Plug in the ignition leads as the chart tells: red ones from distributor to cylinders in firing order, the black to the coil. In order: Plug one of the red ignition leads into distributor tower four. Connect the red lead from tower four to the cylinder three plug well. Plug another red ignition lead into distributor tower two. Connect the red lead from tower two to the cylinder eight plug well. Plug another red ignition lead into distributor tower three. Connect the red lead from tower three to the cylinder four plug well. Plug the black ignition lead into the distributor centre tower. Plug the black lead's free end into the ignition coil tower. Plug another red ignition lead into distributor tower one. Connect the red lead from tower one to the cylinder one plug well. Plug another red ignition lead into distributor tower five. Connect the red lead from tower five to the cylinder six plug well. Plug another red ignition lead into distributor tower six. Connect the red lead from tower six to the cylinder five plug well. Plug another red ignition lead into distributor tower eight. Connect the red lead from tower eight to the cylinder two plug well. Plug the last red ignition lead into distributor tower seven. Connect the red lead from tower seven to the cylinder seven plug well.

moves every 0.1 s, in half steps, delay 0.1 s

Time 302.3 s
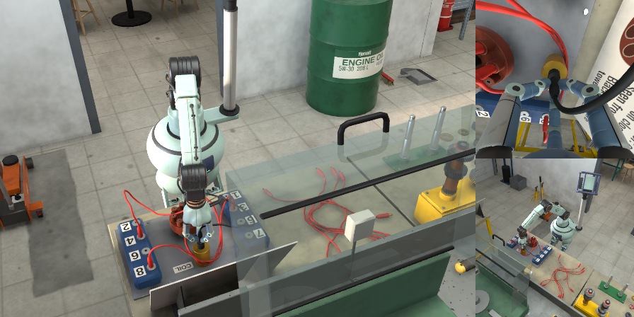C537 R463787523499600501505501400010t500485646i511508646m492505644e454678595

R500522500
R500528500t500514493i483489489m512493493
R500532500i482488489m512493493
R500536500t500515492i481488488m513492492
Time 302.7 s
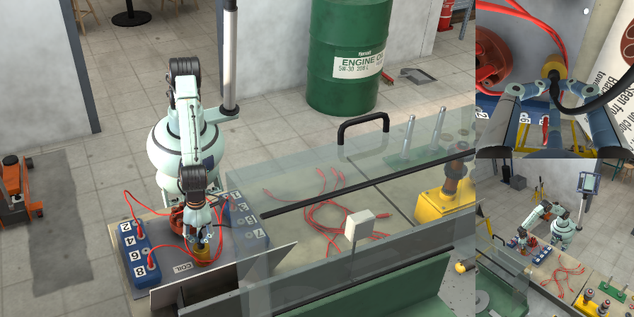C537 R463788523500600501505501400009t500485646i511508645m492505643e454679595

R500538500t500517491i479486486m516491490
R500530500t500519490i478486485m517491488
Rt500521489i476484482m520489486
Rt500523488i474483481m521488485
Rt500524487i473483480m523488484
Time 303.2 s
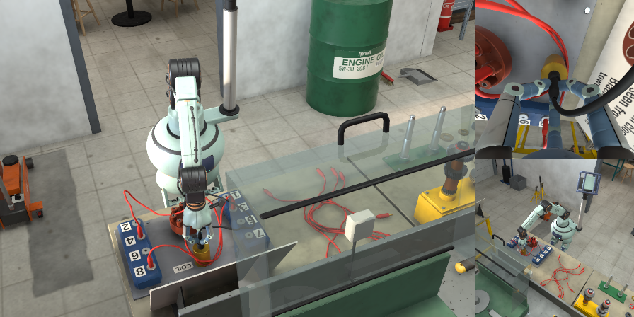C537 R463790524500600501505501400008t500485645i510507644m492504642e454679594

Rt500524486i473482479m523487483
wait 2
R502518500500500500500t500521488i476484482m520489486
R500508500498500500500t500510495i489491492m508496495
R500506500t500496500i505501500m493504502
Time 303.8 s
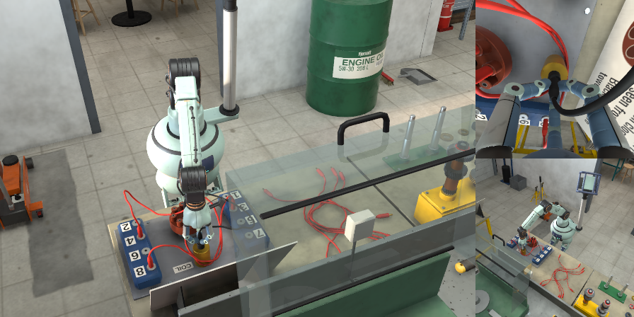C537 R463789524500600501505501400008t500485645i509508644m492504642e454679595

R502504500t500491501i511504502m487508504
Rt500491501i512505502m486509504
R500502500i511505502m490506503
R500494500t500498501i504502501m496502501
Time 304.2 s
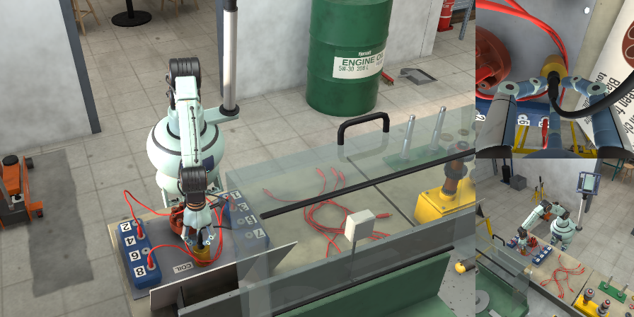C537 R463790523500600500505500400030t500476646i519511646m481511646e454679595

R500486500m500500501
R500466500t500501500i499499500m501500500
R500442500i499499500
R500412502500502500500
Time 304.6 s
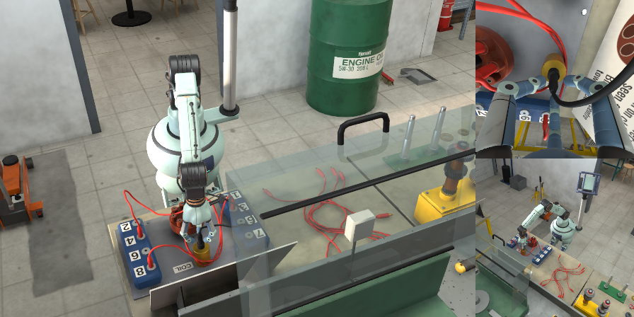C537 R463784523500600500505500400033t500476647i522512647m479512647e454677596

R504388506
R515386525500506500500
R532398547500514500500
R551432572500520500500
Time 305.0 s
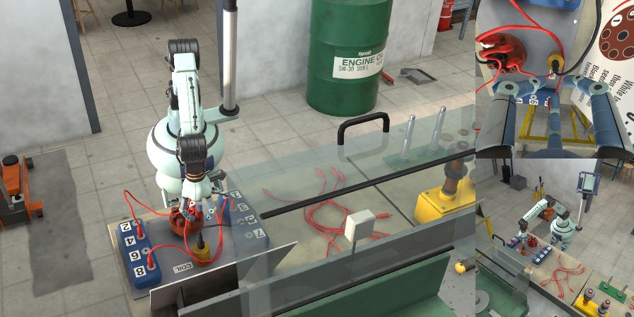C537 R466761527500600499501499400032t500476646i521512647m479512646e453668606

R564468591500526500500
R569494601502528500500
R571506603502528498500
R573510601502528498500
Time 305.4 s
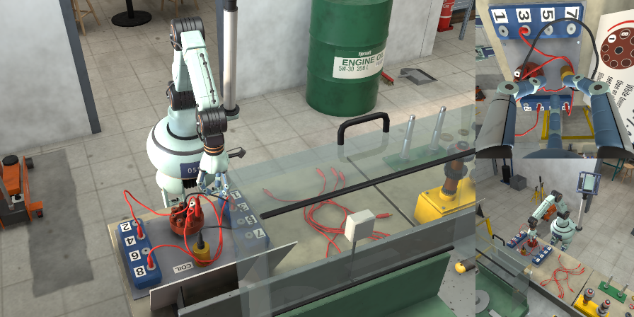C537 R479754547500600499481499402032t500476646i521512647m479512646e456657622

R573508603502528500500
R571508601500528500500
R571512603500530498500
R571522601502530498500
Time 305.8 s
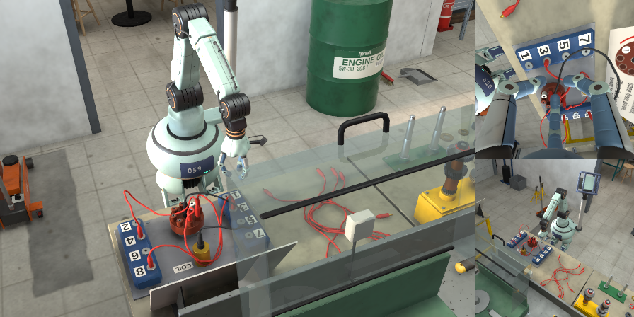C537 R495756570499600499460499408032t500476646i521512647m479512646e457651635

R569534597502530498500
R564554589502530498500
R558574581502532498500
R551590570502530498500
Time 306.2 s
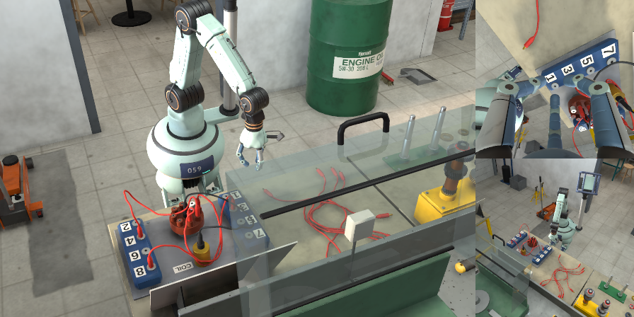C537 R510766591499600499440499420032t500476646i521512647m479512646e460650640

R545598562502528498500
R539596554500526498500
R532586549500524498500
R526566537502518498500
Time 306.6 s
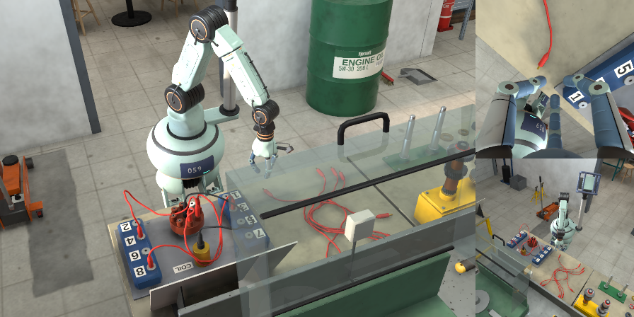C537 R519786604499600499425499434032t500476646i521512647m479512646e472655635

R517548525502512498500
R509526514500508498500
hold
hold
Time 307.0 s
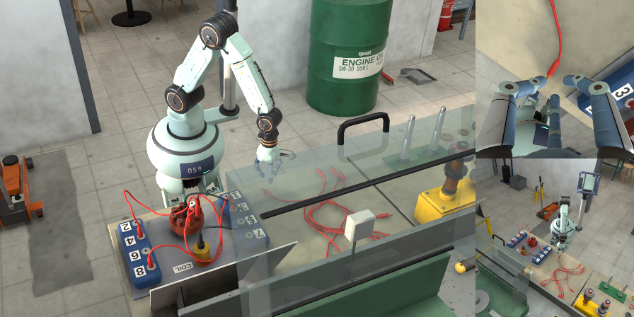C537 R522795609500600500419500441032t500476646i521512647m479512646e480659633

R500500500
hold
hold
Rt500498500i501501500m498501500
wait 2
R502500500
hold
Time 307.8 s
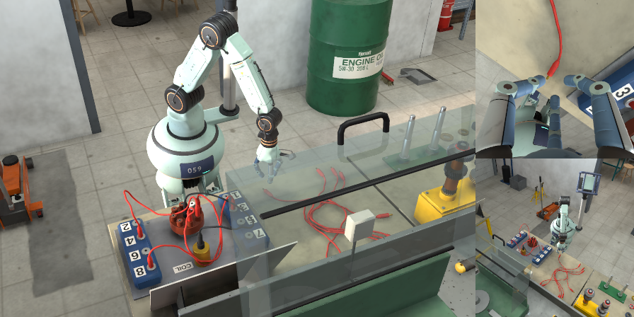C537 R522795609500600500419500441036t500474646i522513647m478513647e480659633

hold
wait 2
R498514500
R498532498
R498548498
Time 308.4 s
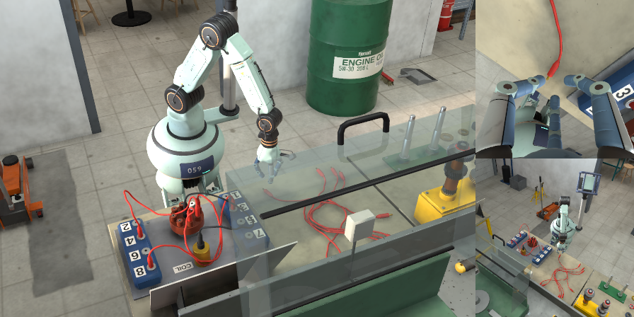C537 R522796609500600500419500441036t500474646i522513647m478513647e481660632

R498556498
R498556498
R498554498
R498546500
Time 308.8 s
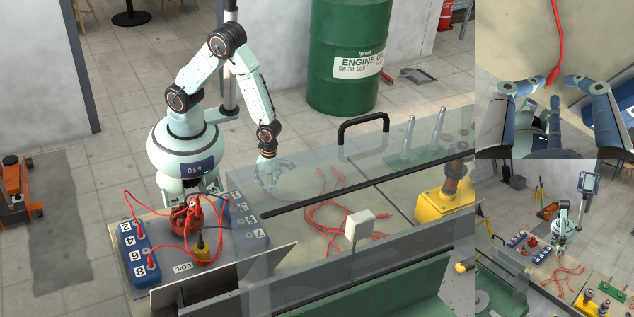C537 R522807609500600500419500441036t500474646i522513647m478513647e488667627

R500538500
R500528500
R500518500
R500510500
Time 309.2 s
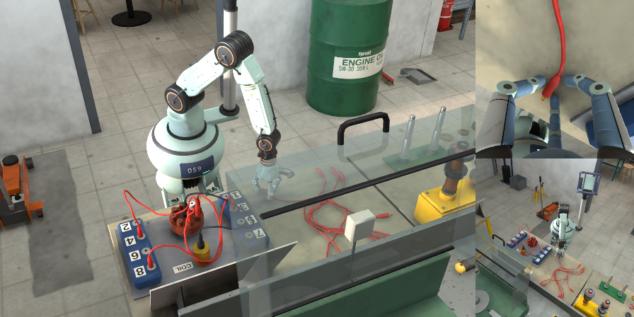C537 R521816609500600500419500441036t500474646i522513647m478513647e493672623

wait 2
R500508500t500504501i496498501m503498501
R500506500
Rt500504500
Rt500506500i495497500m504497500
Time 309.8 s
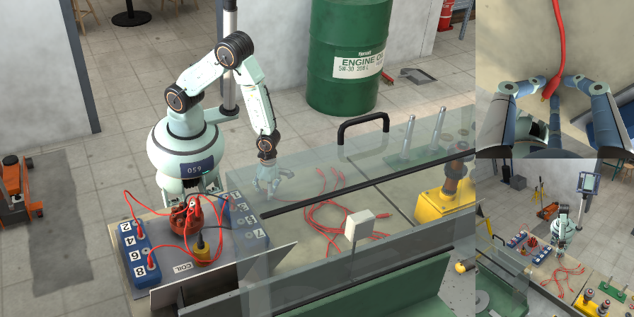C537 R522816609500600500419500441032t500476647i521512647m479513647e493673623

Rt500506500i495497500m505497500
Rt500505500i495497500
Rt500501500i495497500m505498500
Rt500502499i498499499m501499499
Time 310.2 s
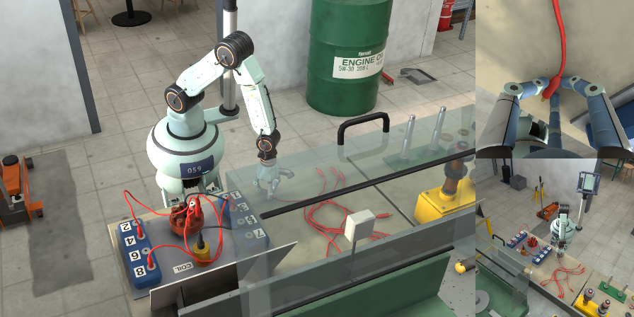C537 R522816609500600500419500441023t500481647i516510647m482511647e493672623

Rt500511495i487492493m513492494
Rt500522489i476486484m523486485
Rt500527484i470482476m530482478
Rt500527484i474481478m523484482
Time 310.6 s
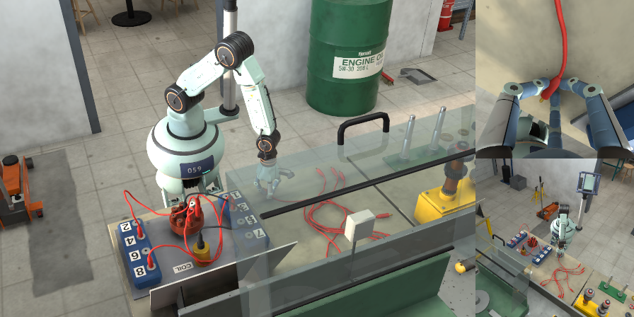C537 R522816609501600500419500441014t500482646i511509645m489508644e493673623

Rt500526485i478480480m517486486
Ri482480483m514485488
Ri482479483
hold
Ri483478483m513484489
Rt500527484m512484489
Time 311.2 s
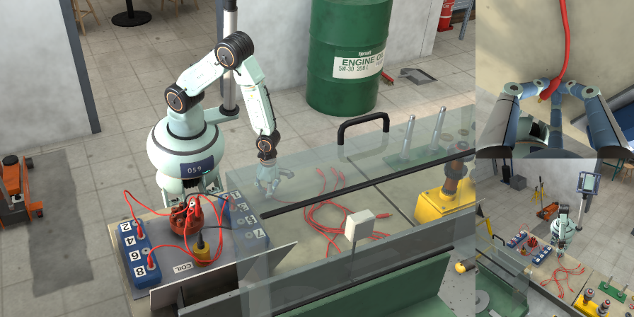C537 R522816609501600500419501441009t500482646i506508643m494507642e493673623

hold
Ri484477483
R498500500
R500478496t500528483i485477483m511484490
R506448490498500500500
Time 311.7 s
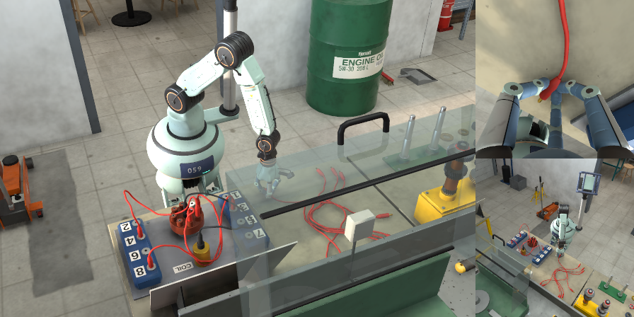C537 R521816609500600500419500441009t500482646i507508643m494506642e493673623

R519418473494498496500i485476483m509484491
R530400455490494494500
R537398442490492492500
R543404436488492491500t500529482i486476484m507485492
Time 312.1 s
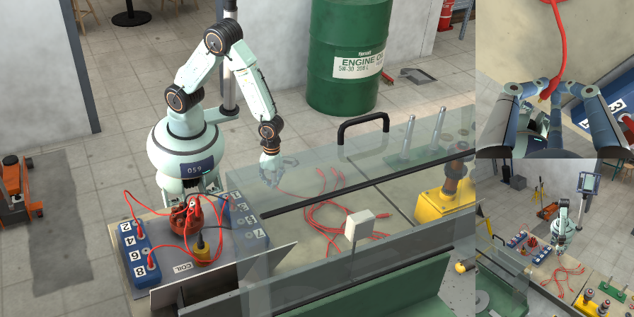C537 R527797601504600495421500439008t500482646i507507643m494506642e484663629

R545408430488492491500
R547410428487492489500
R547410428485490489500i487476484m505485493
R547410430485490489500
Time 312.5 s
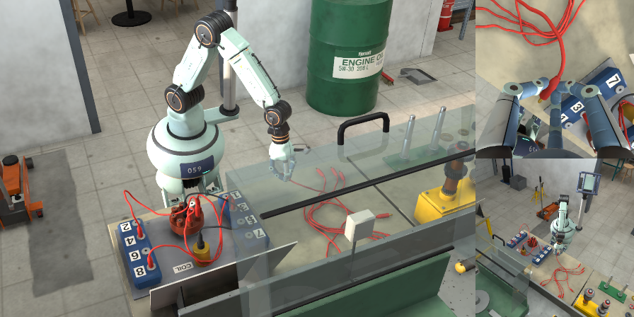C537 R537776585513598486425500434008t500481646i507507643m494506642e476658632

R547410430487492489500
R547408428487492487500t500530481i488476485m504485494
R545408430485490487500
R543406434485488485500m503484495
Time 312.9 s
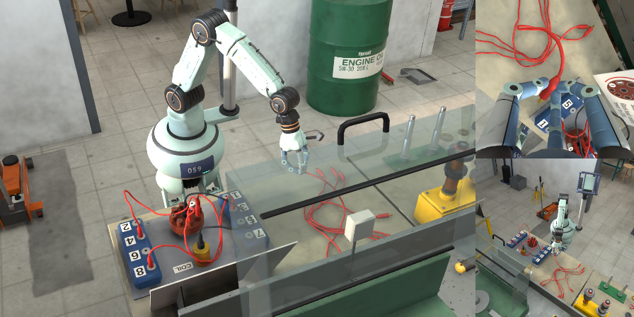C537 R548756570523595478430500428008t500481646i507506643m494505642e474656633

R537400442485486483500
R532394450483484483500
R524388459483480479500t501531480m502483494
R518384467483478477500
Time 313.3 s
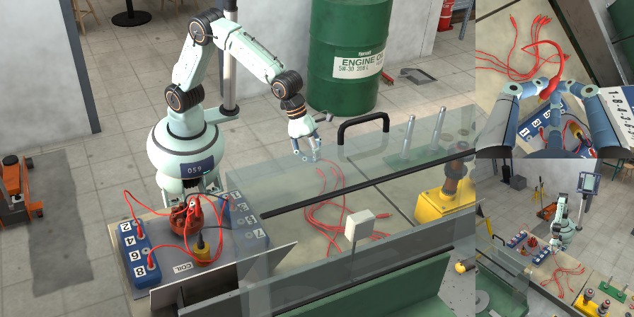C537 R556733557538588471439500421008t500481647i507506643m494505642e471656632

R513382473483476475500
R509378478485474473500t501531480i488477486m501484495
R507380482487472473500
R509380482487472471500
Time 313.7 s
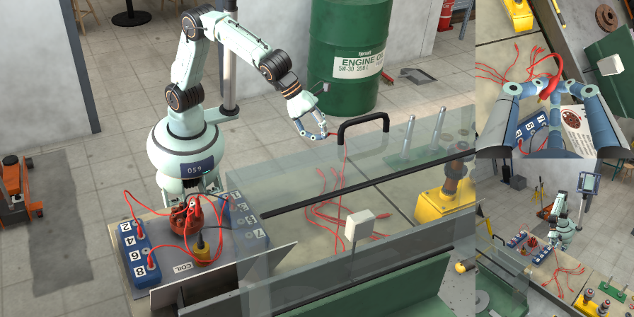C537 R559706552559575470455500411008t500481647i507506643m494505642e465653635

R509380480489472468500
R509382480491472470500
R511380477491472468500t501532479
R511382477493474468500
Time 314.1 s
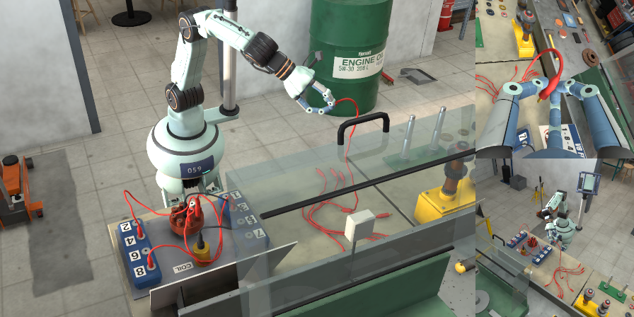C537 R562678547579557480475500403008t500480647i507506644m493505642e463653632

R511394479497476470500
R511404481499478474500
R509426484499482480500
R506450490499488484500
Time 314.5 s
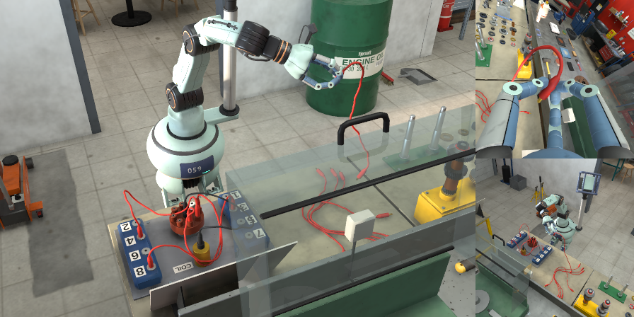C537 R564654544592539493493500400008t500481647i507506644m493505642e467660620

R504474494500494490500t501532479m500484496
hold
hold
hold
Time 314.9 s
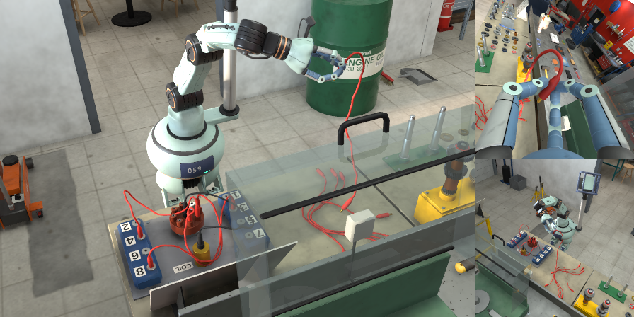C537 R565649543594534497497499400009t500481647i507506644m493505643e469665614

hold
hold
hold
hold
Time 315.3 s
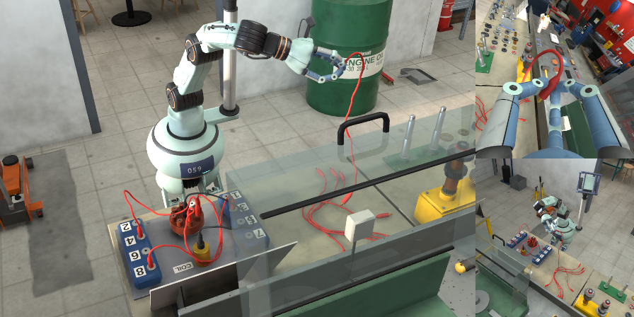C537 R565649543594534497497499400009t500481647i507506644m493505643e469665614

hold
hold
hold
hold
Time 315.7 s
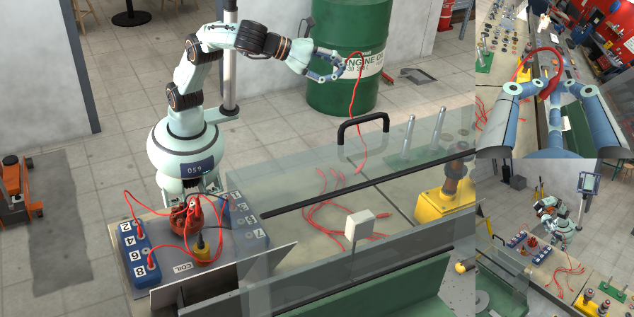C537 R565649543594534497497499400009t500481647i507506644m493505643e469665614

hold
R481506519500498500500
R460510540
R437512563500498502500
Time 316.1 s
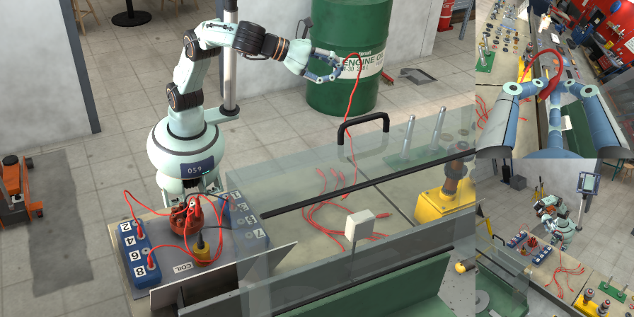C537 R562651545594534497497500400009t500481647i507506644m493505643e467663617

R421520576500496504500
R416526582502496504500
R416530582502496504500
R420540580500496506500
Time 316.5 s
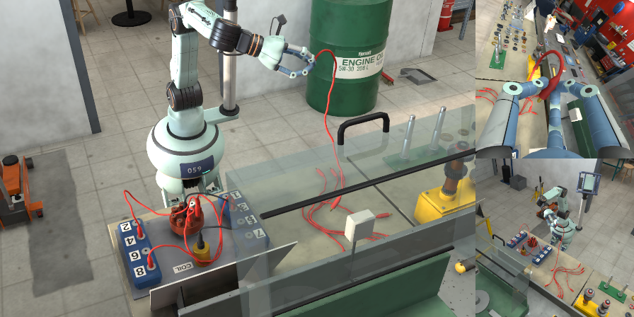C537 R545655562594535499499500400009t500481647i507506644m493505643e454649638

R423554574500496506500
R433572563502496506500
R444588553502496506500
R458602542502496506500
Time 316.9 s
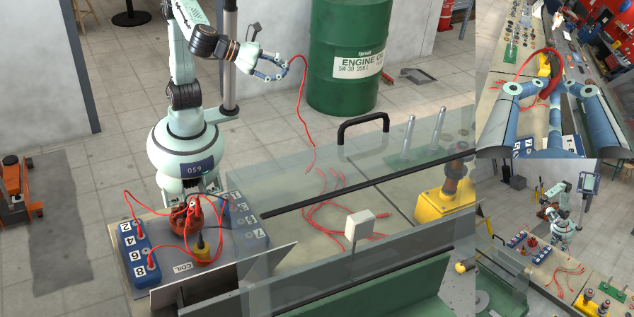C537 R529668577593537500501499400009t500481647i507506644m493505643e446644658

R467610532500496506500
R473614523500496506500t501532479i489478487m501484495
R475614517
R467612512500498506500
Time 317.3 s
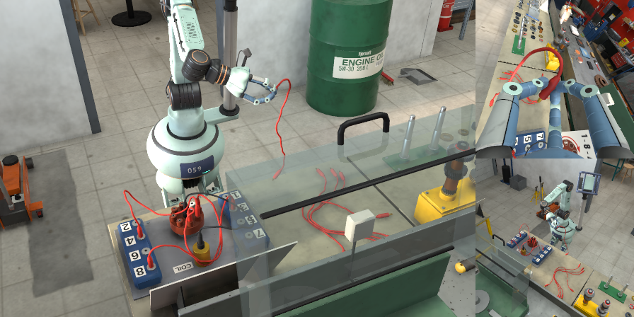C537 R522693584592540502503499400009t500481647i507506644m493505643e444644664

R454610506500498508500
R440602499502498508500
R430594493502498508500
R419584486500500508500
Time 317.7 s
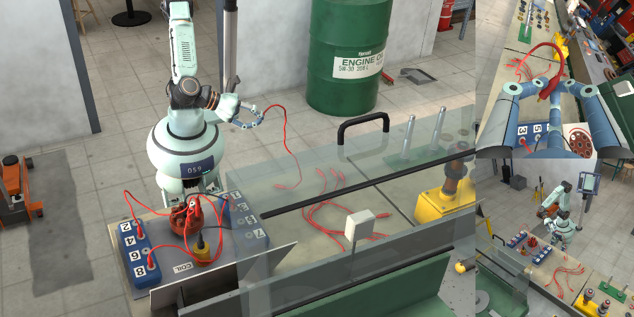C537 R511717584590544503504500400009t500481647i507506644m493505643e446644658

R411576480500500508500
R405568476500498510500
R403564474500498510500
R403566474500500508500
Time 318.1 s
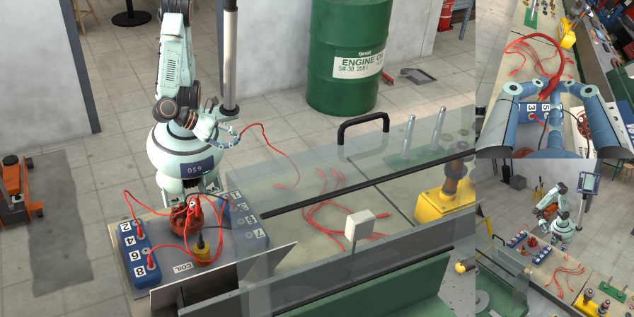C537 R491733580587548504505500400009t500481647i507506644m493505643e446647645

R405568474500500506500
R407572472
R411578474
R419588476500500494500
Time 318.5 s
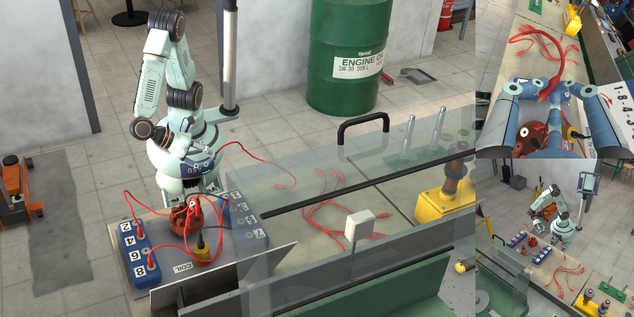C537 R470749575586551504504500400009t500481647i507506644m493505643e438652629

R431596479499500488500
R447600482501500484500
R467592490501500484500
R484574495499500488500
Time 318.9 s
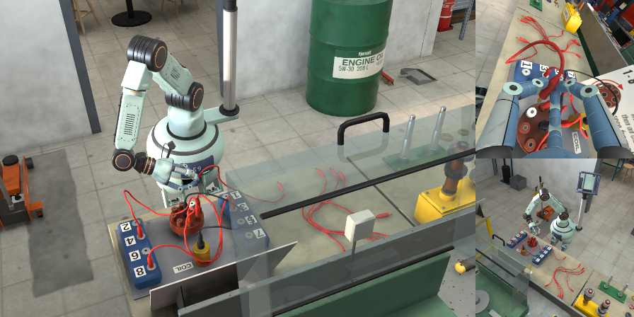C537 R456769571591541504505500400009t500481647i507506644m493505643e424667608

R494554498500500492500
R498530500500500496500
hold
hold
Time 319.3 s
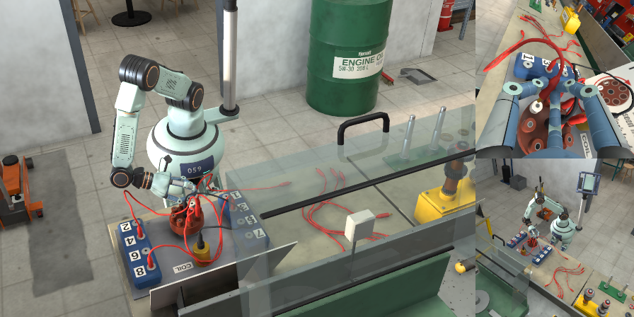C537 R455779570593536504505499400009t500481647i507506644m493505643e417678598

hold
hold
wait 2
R500498498
hold
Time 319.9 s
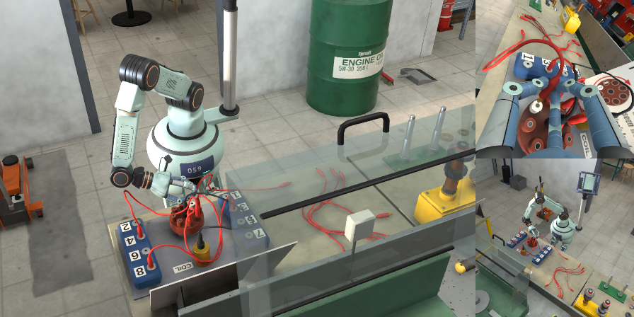C537 R455779570593536504505499400009t500481647i507506644m493505643e418678598

hold
hold
R500506498t501529482i492480489m499486496
R498512496t501526485i494482491m497488497
R496516496t501524487i496484493m497490498
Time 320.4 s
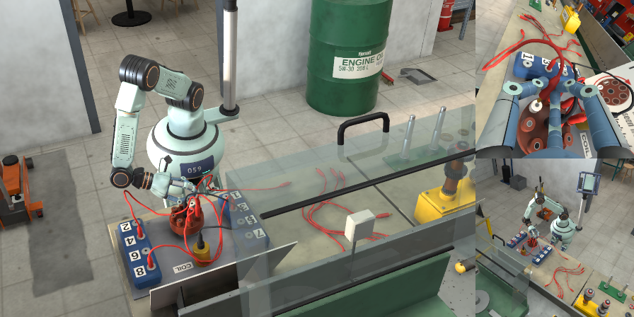C537 R455780570593536504505499400009t500480647i507506644m493505643e418679598

R496518496t501522488i497485494m496491499
R500518494t501521489i498486495m496492500
R504518494t501521490
R506516494t500520490i498487495m495494500
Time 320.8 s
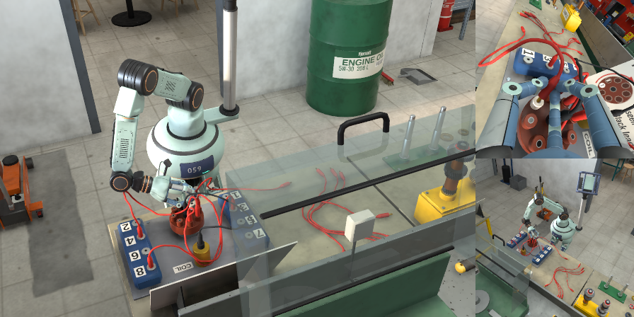C537 R454783569593536504505500400009t500480647i508506644m493504643e416681596

R504512494i498488496
R498508496t500519492i489493493m507496495
R492506496
R486504497
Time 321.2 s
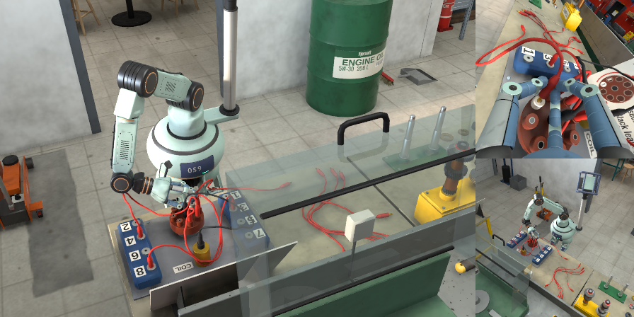C537 R454785569593536504504500400009t500479647i508506644m495504642e416683595

R480504499
R478506499
R482508499
R490510498
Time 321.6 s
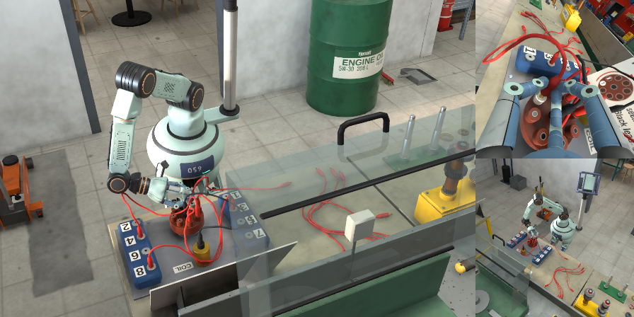C537 R451784569593535504504500400009t500480647i507507644m495506642e414683596

R496512498
R500514498
R502514498
R504514498
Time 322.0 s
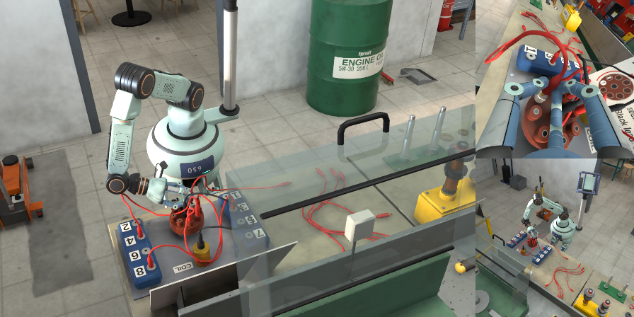C537 R451785569593535504505500400009t500481647i508508644m496506642e413684595

R504514498
R504512498
hold
R498510498
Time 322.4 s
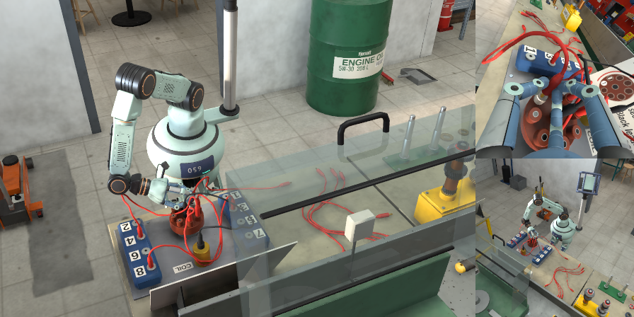C537 R452786569593535504505500400009t500481647i508508645m496507641e414684595

R496510498
hold
R496510498
Rt500516493m503493497
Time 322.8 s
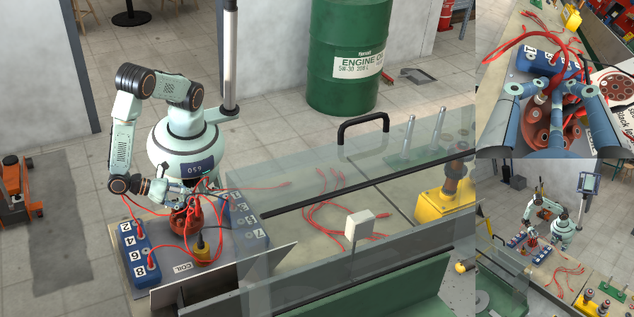C537 R452786569593535504505500400009t500481647i508508645m497507641e414684595

hold
hold
R496514498
R494516498
